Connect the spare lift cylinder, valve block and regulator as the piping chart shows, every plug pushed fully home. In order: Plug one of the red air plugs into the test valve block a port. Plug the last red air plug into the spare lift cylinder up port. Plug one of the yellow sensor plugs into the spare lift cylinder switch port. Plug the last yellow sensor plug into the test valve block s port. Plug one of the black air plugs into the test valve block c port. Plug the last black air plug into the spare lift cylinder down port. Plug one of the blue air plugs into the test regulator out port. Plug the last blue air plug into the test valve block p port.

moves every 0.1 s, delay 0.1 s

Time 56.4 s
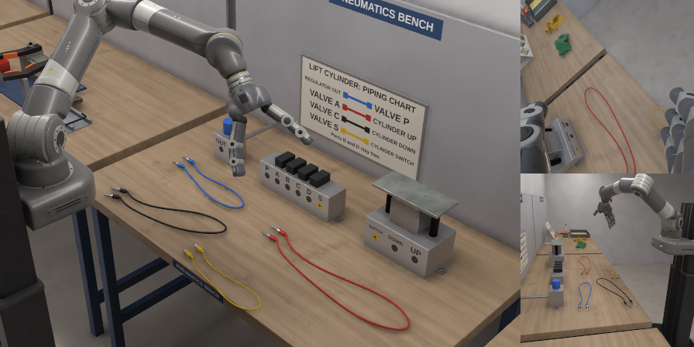C533 R506739646541573445410542489152t500408676i530590678m500590678r470590678e392682732

hold
Ri500503499r500503499
Ri500513494r500513494
Ri500520490r500520490
Ri500527483r500527483
Ri500521485r500521485
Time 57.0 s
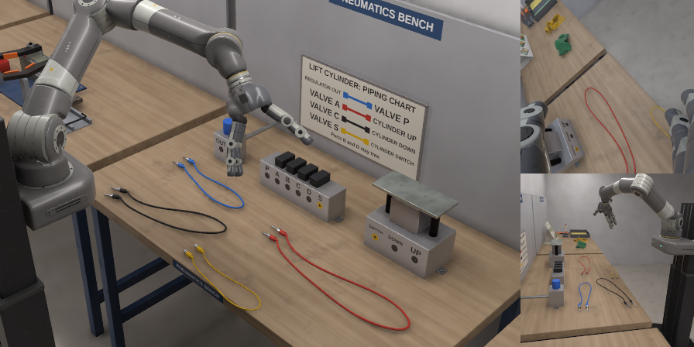C533 R506739646541573445410542489152t500407676i530611668m500590678r470611668e392682732

Ri500513490r500513490
Ri500507494r500507494
hold
Rt500501500i500501499m500499500r500501499
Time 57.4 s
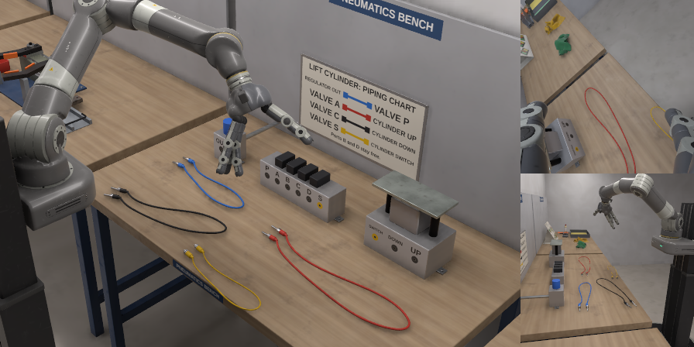C533 R506739646541573445410542489152t500407676i530624658m500590678r470624658e392682732

Rt500509500m500491500
R500499500t500512500m500488500
Rt500511499m500489499
Rt500509499m500490499
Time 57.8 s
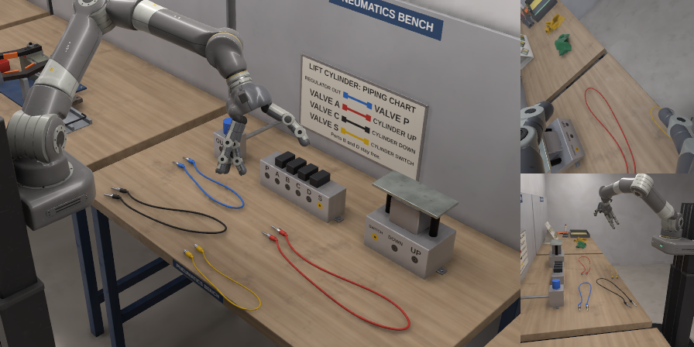C533 R506739646541573445410542489135t500419676i530625657m500578678r470625657e392682732

Rt500507500m500489500
Rt500507500m500488500
Rt500507500m500488500
Rt500507500m500488500
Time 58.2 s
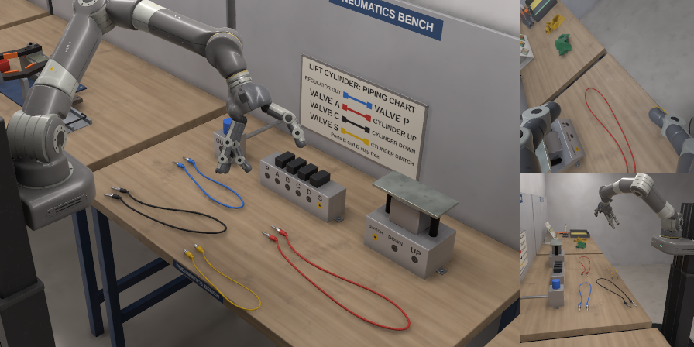C533 R506739646541573445410542489113t500427676i530625657m500563678r470625657e392682732

Rt500508500m500488500 B501500505
Rt500508499m500488500 B502500514
Rt500509499m500488496 B503500523
Rt500509500m500488491 B504500532
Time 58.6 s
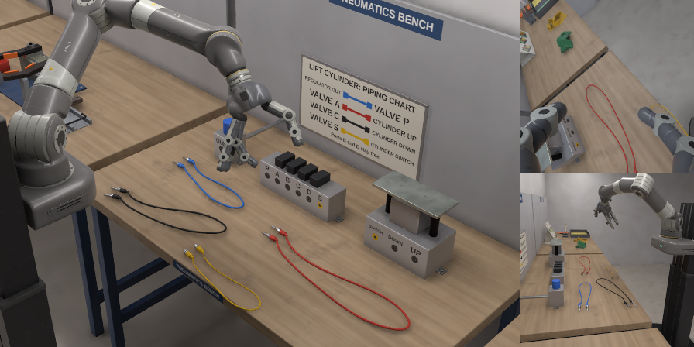C533 R506739651542573447410542486092t500435676i530625657m500550678r470625657e390682733

R500500501t500510500m500487484 B506500540
Rt500510500m500488486 B507500547
Rt500510500m500489492 B507500554
R499499501t500511493m500490497 B508501561
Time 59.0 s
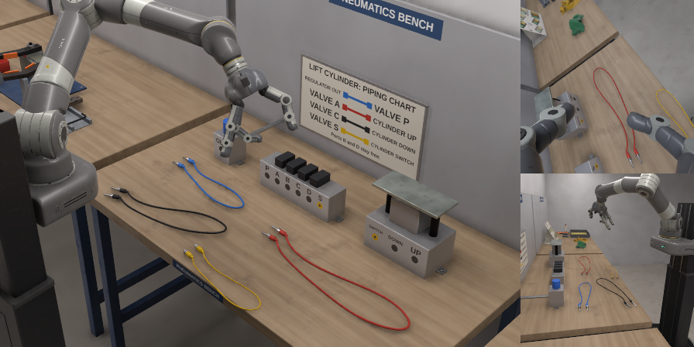C533 R506739677550573454413542473061t500447676i530625657m500532661r470625657e378682741

Rt500512488m500494499 B510501567
Rt500512485m500495500 B510501571
Rt500512488m500495500 B510501575
Rt500510493 B511501578
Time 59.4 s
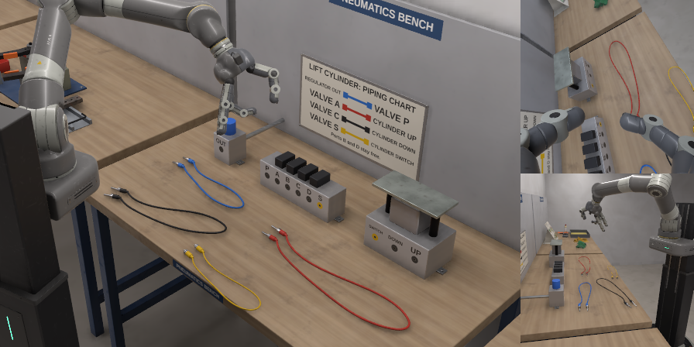C533 R498739712559573465421542455037t500464661i530625657m500524660r470625657e359682747

Rt500507497 B512501580
Rt500505500 B511501580
Rt500505500 B511501580
Rt500503500m500499499 B511501579
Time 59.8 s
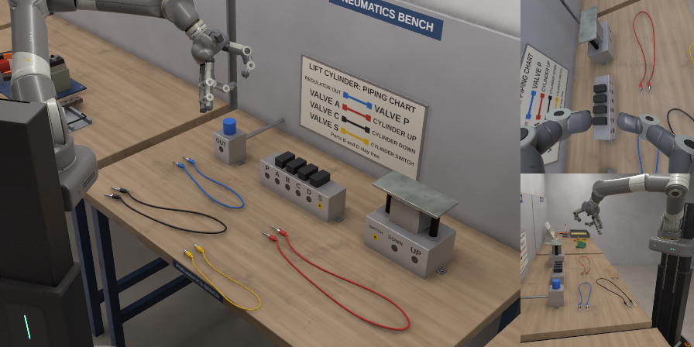C533 R480739750565573481435542437027t500471658i530625657m500522660r470625657e337682749

R500500500t500505498i500496504m500493497r500496504 B511501577
Rt500501500i500499500m500499500r500499500 B510501573
Rt500504499i500497503m500495498r500497503 B510501569
Rt500502501i500502498m500504502r500502498 B509501564
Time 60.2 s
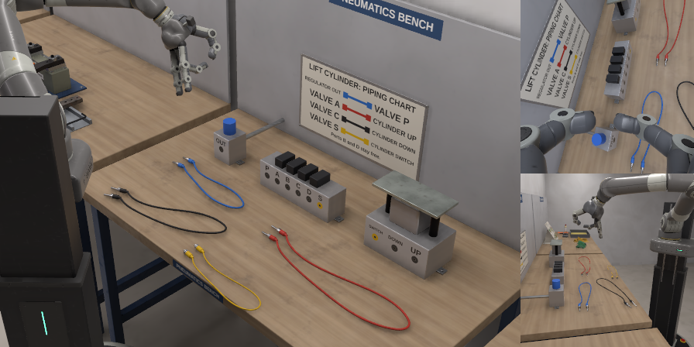C533 R456739779568573496451542424020t500474657i530623659m500518659r470623659e316683747

Ri500502498r500502498 B508501558
B507501551
R501500499i500504496r500504496 B506501544
Ri500505496r500505496 B505501536
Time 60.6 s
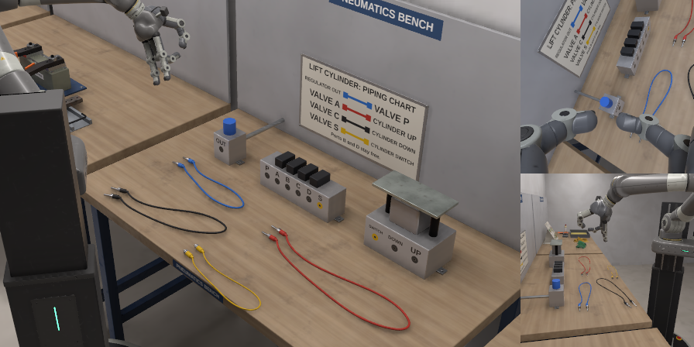C533 R435739797568573507464542417022t500476658i530620661m500521660r470620661e302683742

B504500527
B502500519
R501500499i500501499r500501499 B501500510
R502500499 B498500505
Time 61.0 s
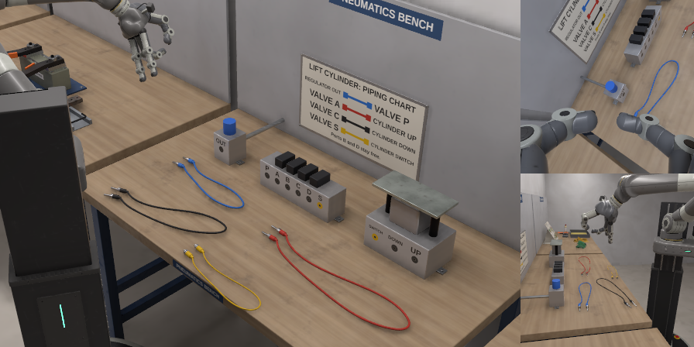C533 R426739802567573511469542415022t500476658i530625657m500521660r470625657e297682739

B491500505
B481500510
B470500516
R500498497 B461500522
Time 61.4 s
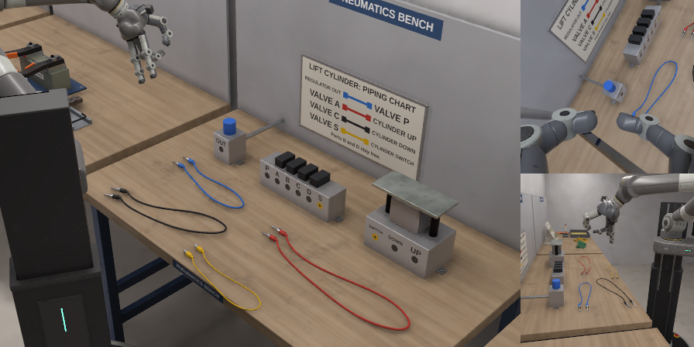C533 R425739796567573513471542414022t500476658i530625657m500521660r470625657e298682731

R499499498 B453499526
B447499530
B441498531
B437498533
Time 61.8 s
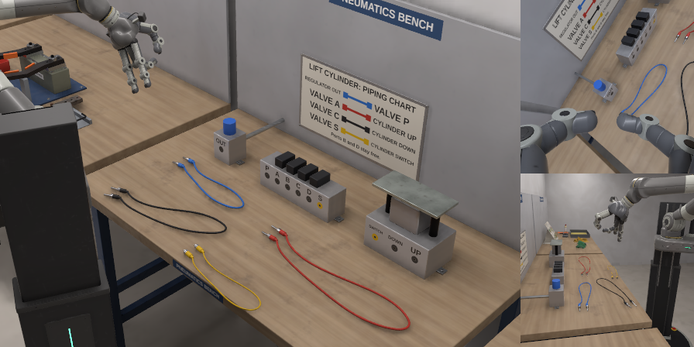C533 R420739779566573518478542412022t500476658i530625657m500521660r470625657e299682703

B434498534
B433498534
B434498534
B436498533
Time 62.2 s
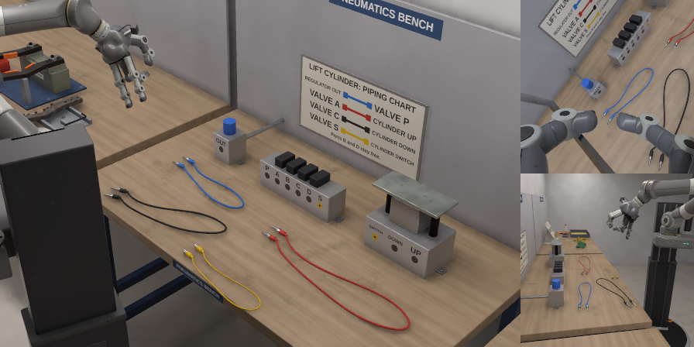C533 R418739760564573524486542410022t500476658i530625657m500522660r470625657e303682677

R500500501 B440498531
B445498528
B452498524
B460499519
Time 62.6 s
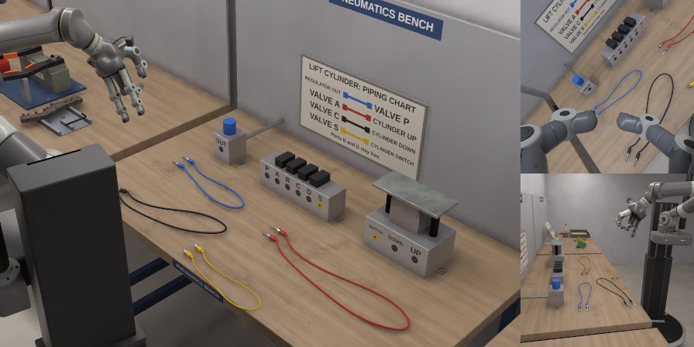C533 R416739738561573531496542409022t500476658i530625657m500522660r470625657e311682641

B468499513
R501501502 B478499510
B489499505
B497499499
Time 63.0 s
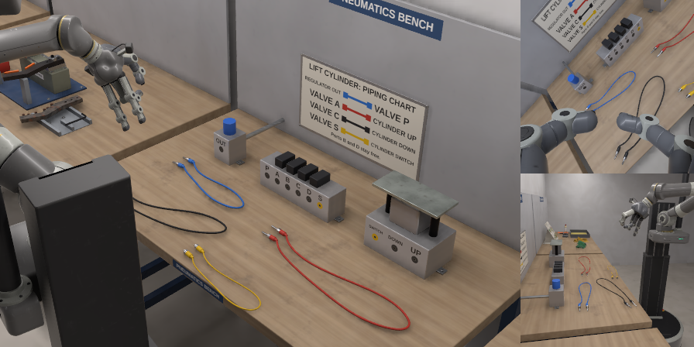C533 R417739730560573533499542409022t500476658i530625657m500522660r470625657e315682630

B501499491
B503499483
B505499475
R501500500 B506499467
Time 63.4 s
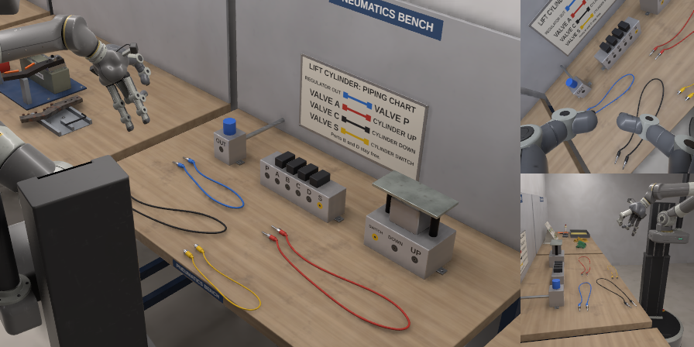C533 R423739731561573530494542409022t500476658i530625657m500522660r470625657e317682634

B507499459
B508499452
R502500500 B509499446
R501500500 B510499440
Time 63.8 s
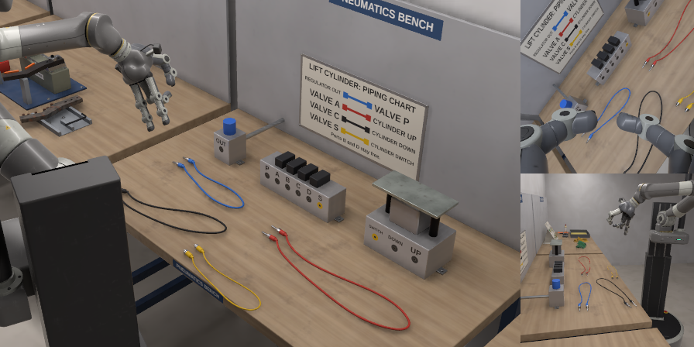C533 R440739729564573522483542411022t500476658i530625657m500522660r470625657e322682644

B510499435
B511499430
R501500499 B512499426
B513498423
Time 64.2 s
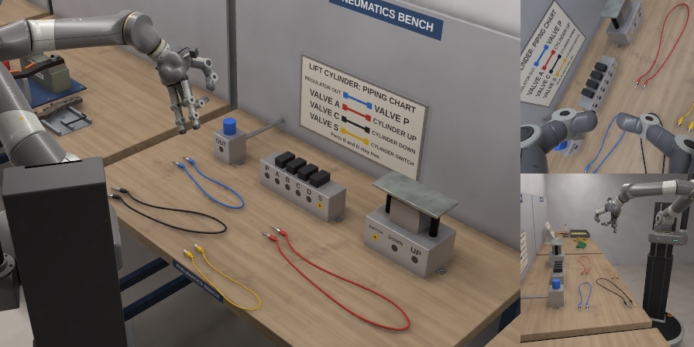C533 R468739721568573508465542416022t500476658i530625657m500522660r470625657e335682662

B513498421
B513498421
B513498421
B512498421
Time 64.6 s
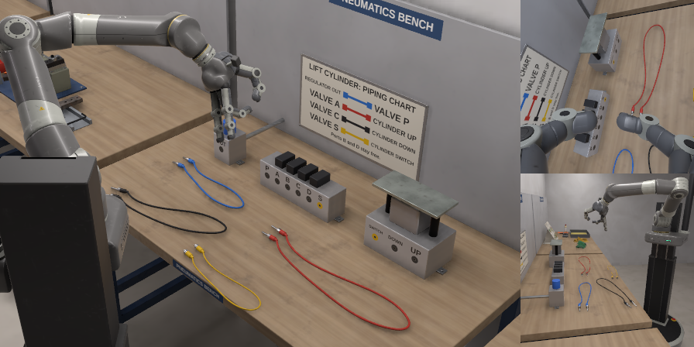C533 R502739702567573489443542429022t500476658i530625657m500522660r470625657e360682684

B512498422
B512498425
B511498429
B511498432
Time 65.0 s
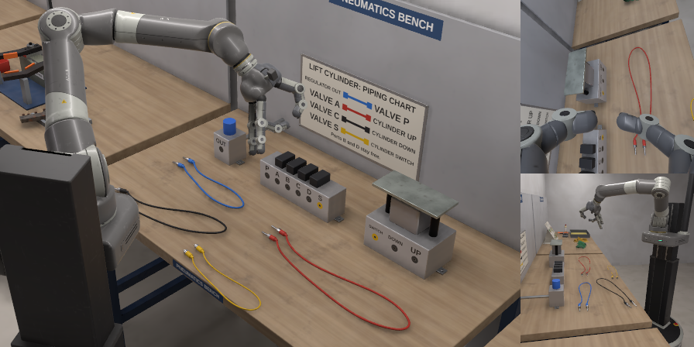C533 R523739682563573476430542442022t500476658i530625657m500522660r470625657e378682693

B510498437
B509498443
B507498449
B506498456
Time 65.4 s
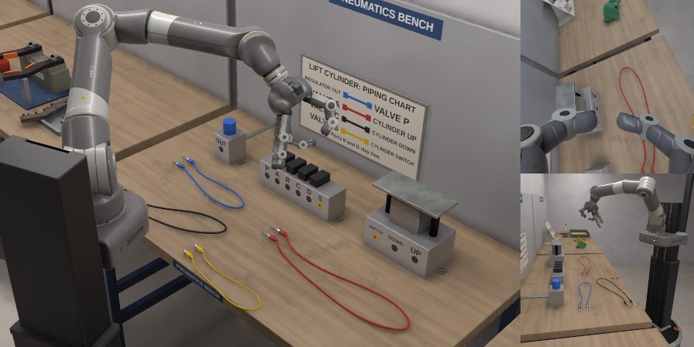C533 R538739660558573464420542457022t500476658i530625657m500522660r470625657e398682698

B505499463
R500500501 B504499470
B503499478
B502499487
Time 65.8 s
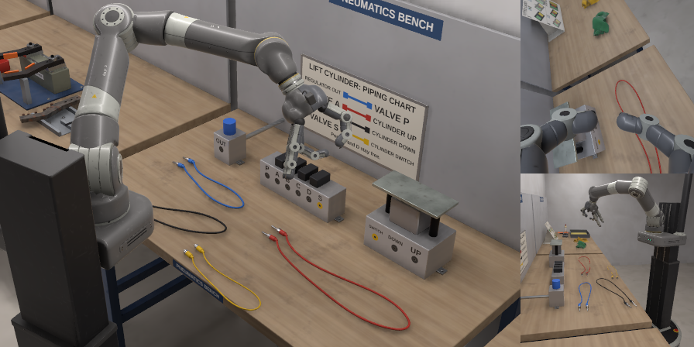C533 R545739648554573458416542465022t500476658i530625657m500522660r470625657e410682700

R499499501
hold
hold
hold
